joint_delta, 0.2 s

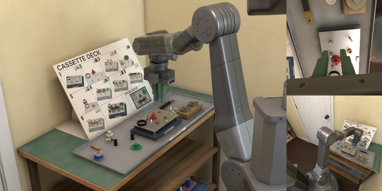R joints -32 26 78 0 76 -107, 505 203 904, 0 0 -100, -66 -75 0, 23. Torso joints 277. Base. Camera -882 352 1531, 91 -6 -40, -8 -100 -4

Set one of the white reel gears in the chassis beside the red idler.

R552533469499499448500 B500500500
